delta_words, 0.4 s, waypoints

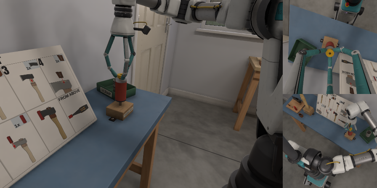R -59 222 624, 0 100 0, -62 0 -79, 25, tips 0 -18 199, 16 9 199, -16 10 199. Camera 392, 3 43 90, 100 -8 0

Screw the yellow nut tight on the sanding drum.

R right 0 ccw 24 open 5t500497500i503501500m497501500
